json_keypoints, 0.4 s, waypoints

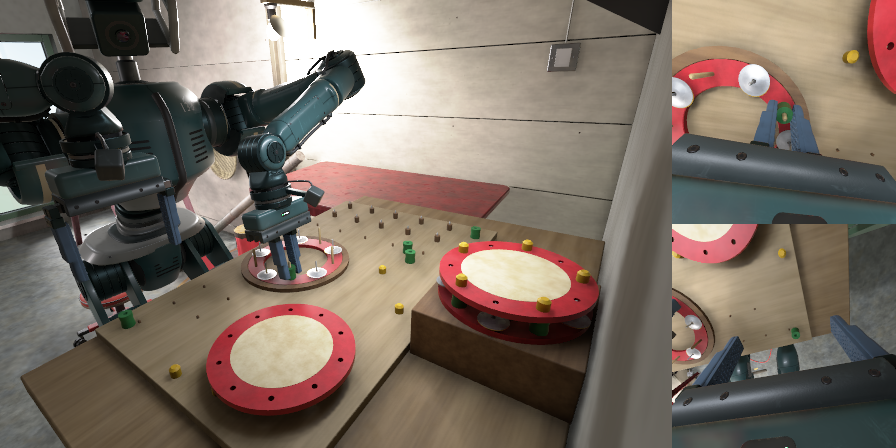R 375 -198 163, 0 0 -100, 0 -100 0, 110. L 426 28 45, 17 0 -98, 0 -100 0, 18. Base. Camera 869 -348 376, -60 69 -40, 77 64 -5
{"right": {"points": [374.9, -198.3, 283.4, 374.8, -133.2, 163.4, 374.8, -263.2, 163.3]}, "left": {"points": [404.9, 27.7, 163.0, 425.7, 8.6, 44.8, 425.9, 46.4, 44.8]}, "base": [0.0, 0.0, 0.000]}

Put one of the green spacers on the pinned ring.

{"right": {"points": [374.6, -198.4, 283.6, 374.5, -133.3, 163.7, 374.5, -263.3, 163.5]}, "left": {"points": [405.5, 28.5, 157.0, 426.0, 3.6, 39.0, 426.2, 51.4, 38.6]}, "base": [-0.3, -0.1, 0.000]}
